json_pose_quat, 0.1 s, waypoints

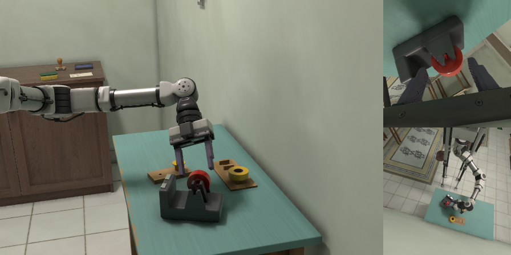R 732 37 100, -9 -70 -71, 85 -43 31, 69. Camera 433 -993 608, 25 90 -35, 96 -28 -3
{"arm": {"position": [0.732, 0.037, 0.100], "rotation": [0.309, 0.816, 0.436, -0.221], "gripper": 0.069}}

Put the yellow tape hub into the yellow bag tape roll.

{"arm": {"position": [0.728, 0.078, 0.124], "rotation": [0.217, 0.872, 0.427, -0.101]}}
